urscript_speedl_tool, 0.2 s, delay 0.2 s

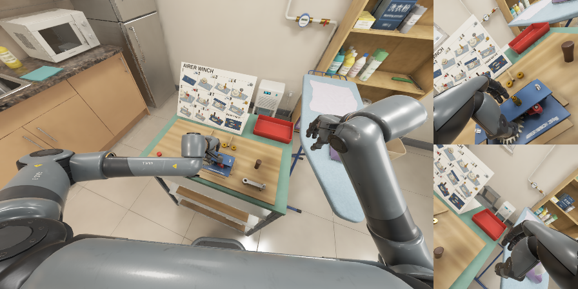R 329 381 311, -1 100 1, 25 0 97, 38, tips 17 19 124, 26 74 125, 6 74 125, -13 40 67. L -20 548 365, -1 100 1, -36 0 -93, 54, tips 17 -12 123, 27 -82 125, 6 -82 125, -13 -40 66. Camera 614, 0 79 61, 100 0 0

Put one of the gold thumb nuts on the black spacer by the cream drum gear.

speedl(in_tool([0.000, 0.000, 0.000, 0.00, 0.00, 0.00]), a=5) # right
rq_move(153) # right
set_thumb([0.000, 0.000, 0.000]) # right
set_index([0.000, 0.000, 0.000]) # right
set_middle([0.000, 0.000, 0.000]) # right
set_ring([0.000, 0.000, 0.000]) # right
speedl(in_tool([-0.002, -0.001, -0.082, 0.00, 0.00, 0.00]), a=5) # left
rq_move(112) # left
set_thumb([0.000, 0.000, 0.000]) # left
set_index([0.000, 0.000, 0.000]) # left
set_middle([0.000, 0.000, 0.000]) # left
set_ring([0.000, 0.000, 0.000]) # left
